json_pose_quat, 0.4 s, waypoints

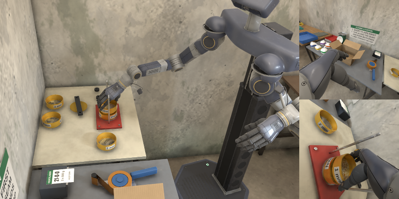R 628 -293 88, 28 -27 -92, 87 48 12, 96, tips 15 -10 124, 21 106 124, 4 103 126, -12 97 122, -28 98 106. L 278 392 380, 50 -50 -71, -78 -62 -11, 96, tips 15 12 123, 21 -106 124, 4 -106 125, -13 -107 122, -28 -104 102. Base. Camera 949 1037 1132, -32 -74 -59, -93 35 7
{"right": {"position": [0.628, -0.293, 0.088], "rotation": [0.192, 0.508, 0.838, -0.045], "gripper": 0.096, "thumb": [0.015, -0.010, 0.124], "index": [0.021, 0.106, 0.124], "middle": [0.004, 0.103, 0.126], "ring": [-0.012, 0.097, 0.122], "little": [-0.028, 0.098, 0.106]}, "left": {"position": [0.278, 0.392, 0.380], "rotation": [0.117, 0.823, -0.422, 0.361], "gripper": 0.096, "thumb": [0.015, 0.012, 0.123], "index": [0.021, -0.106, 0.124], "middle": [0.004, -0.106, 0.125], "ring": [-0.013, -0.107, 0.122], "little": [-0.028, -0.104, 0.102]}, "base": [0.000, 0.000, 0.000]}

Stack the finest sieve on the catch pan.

{"right": {"position": [0.629, -0.291, 0.076], "rotation": [0.192, 0.511, 0.837, -0.046], "gripper": 0.085, "thumb": [0.015, 0.018, 0.128], "index": [0.020, 0.083, 0.129], "middle": [0.005, 0.091, 0.126], "ring": [-0.012, 0.096, 0.122]}}
